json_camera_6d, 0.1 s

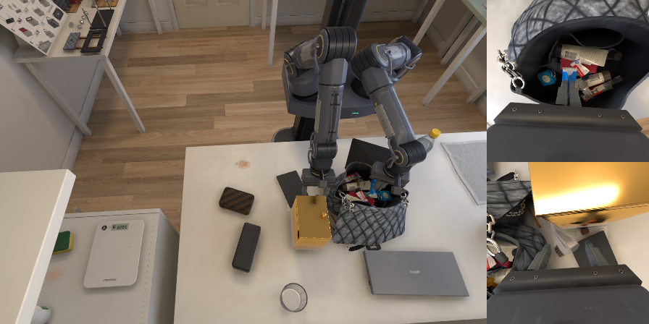R 272 130 1017, 3 78 63, -100 -1 6, 67. L 495 92 981, 2 52 85, -94 -29 20, 2. Base. Camera 1746, -1 -52 -85
{"right": {"position": [0.272, 0.130, 1.017], "rotation": [-0.050, 0.629, -0.776, -0.998, -0.009, 0.057], "gripper": 0.067}, "left": {"position": [0.495, 0.092, 0.981], "rotation": [-0.351, 0.803, -0.480, -0.936, -0.291, 0.198], "gripper": 0.002}, "base": [0.000, 0.000, 0.000]}

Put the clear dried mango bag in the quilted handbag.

{"right": {"position": [0.273, 0.142, 1.037], "rotation": [-0.114, 0.603, -0.789, -0.993, -0.049, 0.106], "gripper": 0.067}, "left": {"position": [0.495, 0.106, 1.006], "rotation": [-0.352, 0.801, -0.484, -0.936, -0.291, 0.198], "gripper": 0.004}, "base": [0.000, 0.000, 0.000]}
